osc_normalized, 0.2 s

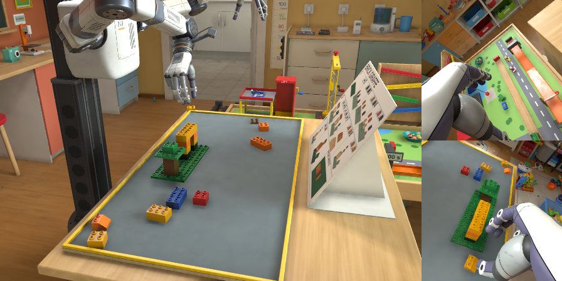R 448 -244 157, 24 -4 -97, -13 -99 1, 44, tips 15 17 125, 24 76 126, 6 77 125, -10 41 66, -21 39 60. L 538 303 337, 0 0 -100, -100 0 0, 96, tips 15 12 123, 21 -106 124, 4 -106 125, -13 -107 122, -28 -104 102. Camera 807 -1339 517, -24 88 -40, 97 25 -1

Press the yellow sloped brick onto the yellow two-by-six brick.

[0.001, 0.012, -0.296, 0.003, -0.005, -0.022, 0.08, 0.000, 0.000, 0.000, 0.000, 0.000, 0.000, 0.000, 0.000, 0.000, 0.000, 0.000, 0.000, 0.000, 0.000, 0.000, 0.000, 0.000, 0.000, 0.000, 0.000, 0.000, -1.00, 0.000, 0.000, 0.000, 0.000, 0.000, 0.000, 0.000, 0.000, 0.000, 0.000, 0.000, 0.000, 0.000, 0.000, 0.000]
